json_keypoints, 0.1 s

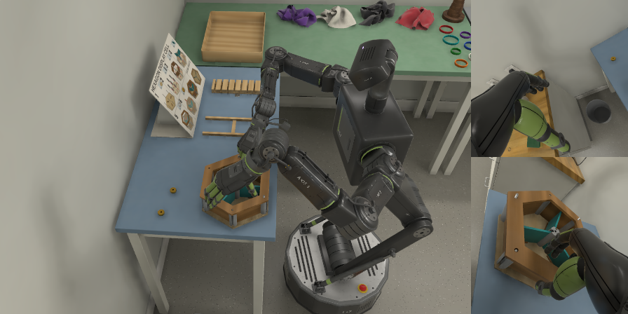R 424 -54 960, 2 2 -100, 65 76 3, 50, tips 14 14 124, 24 79 126, 6 79 126, -10 40 65, -21 39 59. L 523 341 1286, -1 0 -100, -100 0 1, 96, tips 15 12 123, 21 -106 124, 4 -106 125, -13 -107 122, -28 -104 102. Base. Camera 549 1027 2207, -4 -67 -75, -100 9 -3
{"right": {"points": [421.4, -55.9, 1080.0, 401.6, -80.3, 959.0, 447.1, -27.4, 961.0], "thumb": [14.5, 14.2, 124.3], "index": [23.9, 78.6, 125.6], "middle": [5.9, 79.3, 125.7], "ring": [-9.5, 40.4, 65.4], "little": [-21.4, 39.3, 59.2]}, "left": {"points": [525.0, 340.5, 1406.4, 465.4, 340.8, 1287.2, 581.4, 340.7, 1285.7], "thumb": [15.1, 12.0, 123.1], "index": [21.1, -105.7, 124.2], "middle": [4.0, -106.2, 125.3], "ring": [-12.5, -106.9, 121.5], "little": [-28.1, -104.4, 102.2]}, "base": [0.0, 0.0, 0.000]}

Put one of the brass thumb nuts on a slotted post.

{"right": {"points": [421.7, -55.8, 1106.2, 402.1, -80.3, 985.2, 447.3, -27.5, 987.2], "thumb": [14.6, 14.3, 124.3], "index": [23.9, 78.4, 125.6], "middle": [5.8, 80.1, 125.6], "ring": [-9.6, 40.2, 65.3], "little": [-20.9, 38.8, 58.9]}, "left": {"points": [524.8, 340.5, 1406.5, 465.2, 340.8, 1287.3, 581.2, 340.7, 1285.7]}}
